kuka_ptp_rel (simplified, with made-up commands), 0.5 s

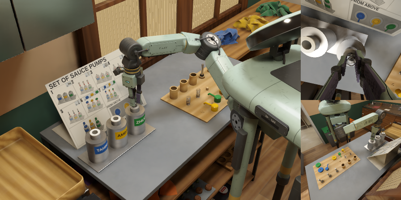R joints 12 115 -74 97 -62 101 58, 568 319 166, 0 0 -100, 55 -83 0, 18. Torso joints 609. Base. Camera -486 831 1042, 70 -39 -60, -50 -86 -3

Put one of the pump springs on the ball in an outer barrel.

PTP_REL {A1 0.09, A2 -0.46, A3 -0.48, A4 0.68, A5 -0.45, A6 -0.62, A7 0.22}
GRIP(14.9)
